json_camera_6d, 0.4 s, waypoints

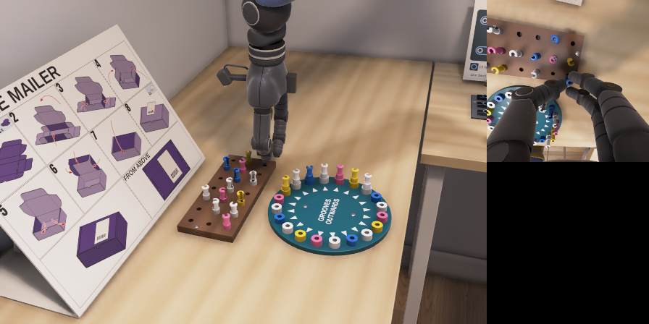R 45 -25 952, 4 81 58, 26 -57 78, 0, tips 0 -12 176, 15 10 178, -15 7 177. Base. Camera 538, -5 -85 -53
{"arm": {"position": [0.045, -0.025, 0.952], "rotation": [-0.966, -0.120, 0.230, 0.257, -0.570, 0.781], "gripper": 0.000, "thumb": [0.000, -0.012, 0.176], "index": [0.015, 0.010, 0.178], "middle": [-0.015, 0.007, 0.177]}, "base": [0.000, 0.000, 0.000]}

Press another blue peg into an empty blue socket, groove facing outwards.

{"arm": {"position": [0.057, -0.046, 0.928], "rotation": [-0.921, -0.195, 0.336, 0.386, -0.558, 0.734], "gripper": 0.000, "thumb": [0.000, -0.006, 0.174], "index": [0.015, 0.003, 0.175], "middle": [-0.015, 0.003, 0.176]}, "base": [0.000, 0.000, 0.000]}
